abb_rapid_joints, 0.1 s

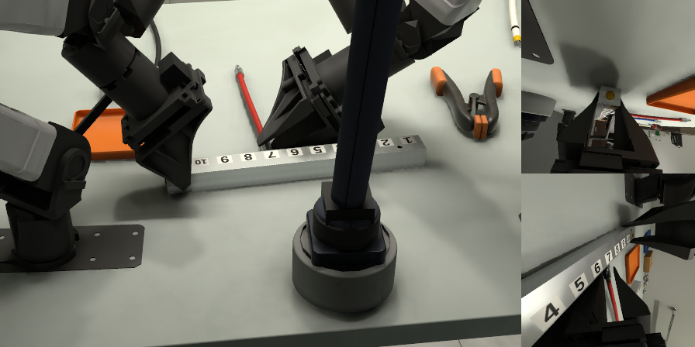R joints 46 18 139 -23 47 56, 214 61 20, -11 86 -50, -9 49 87, 18. L joints 33 -45 160 38 62 -42, 165 166 17, 8 -62 -78, 99 13 0, 30. Camera -638 103 578, 82 -3 -58, -4 -100 -1
T_ROB_R: MoveAbsJ [45.7,17.6,138.6,-23.3,47.4,56.2], vmax, fine, tool0;
T_ROB_R: g_MoveTo 18.2;
T_ROB_L: MoveAbsJ [33.3,-45.3,159.8,37.9,61.9,-42.2], vmax, fine, tool0;
T_ROB_L: g_MoveTo 29.9;

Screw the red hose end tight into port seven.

T_ROB_R: MoveAbsJ [47.2,15.6,133.9,-9.8,52.3,53.0], vmax, fine, tool0;
T_ROB_R: g_MoveTo 0.8;
T_ROB_L: g_MoveTo 19.9;
